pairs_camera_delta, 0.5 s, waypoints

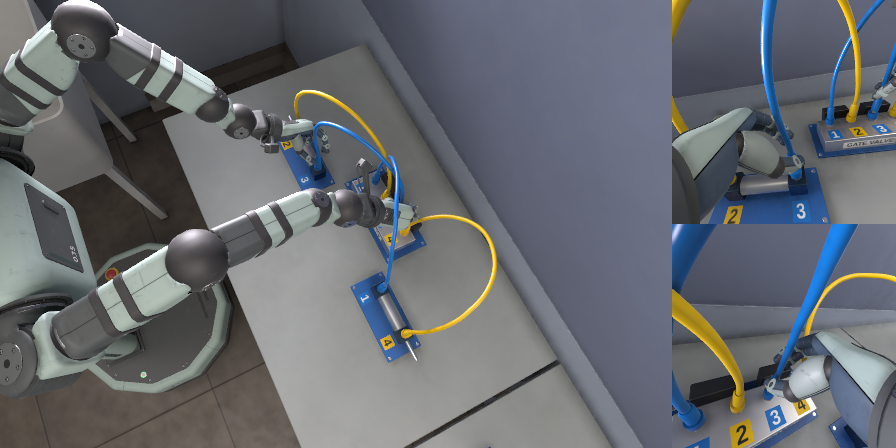R 143 -40 966, 18 -20 96, 93 36 -10, 22, tips 13 22 104, 20 56 105, 4 56 105, -8 34 55. L -41 -161 997, 47 63 62, -69 70 -18, 25, tips 13 -21 104, 19 -58 106, 6 -58 105, -8 -34 55. Base. Camera 1009, 5 -31 -95

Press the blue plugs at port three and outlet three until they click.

R: position x=+2 y=+0 z=+1 rotation rx=-5.8 ry=-8.3 rz=-17.0 grip=+1 thumb thumb_x=-1 thumb_y=+0 thumb_z=+1 index index_x=+0 index_y=+1 index_z=+0 middle middle_x=+1 middle_y=+0 middle_z=+0 ring ring_x=+0 ring_y=+0 ring_z=+0 | L: position x=+2 y=+1 z=+0 rotation rx=+8.0 ry=-10.9 rz=+9.6 grip=+1 thumb thumb_x=+0 thumb_y=+0 thumb_z=+0 index index_x=+0 index_y=+0 index_z=+0 middle middle_x=+1 middle_y=+0 middle_z=+0 ring ring_x=+0 ring_y=+0 ring_z=+0 | base forward=+0 left=+0 turn_left=+0.0
